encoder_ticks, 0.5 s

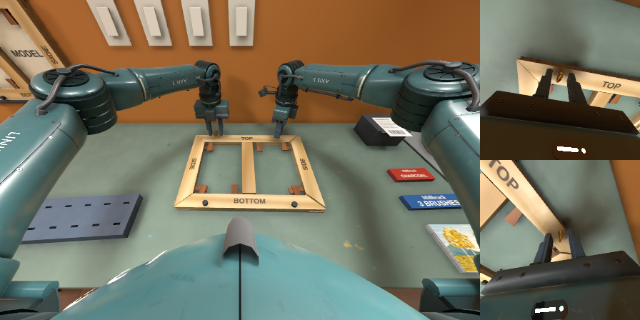R joints 98 17 -111 56 -74 79 -31, 603 -147 843, 1 -1 -100, 92 -39 1, 30. L joints 95 10 -106 50 -76 81 36, 604 93 843, 0 -1 -100, -3 -100 1, 30. Torso joints 292. Base. Head 0 47. Camera 109 0 1219, 68 0 -73, 0 -100 0
3160,2244,791,2681,1207,2951,1695,30,3132,2161,838,2617,1187,2973,2463,30,292,0,0,2048,2048,2584

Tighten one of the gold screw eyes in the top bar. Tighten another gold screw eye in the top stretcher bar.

3136,2249,837,2681,1162,2970,1008,30,3149,2153,791,2612,1231,2954,3145,30,295,0,0,2048,2048,2583
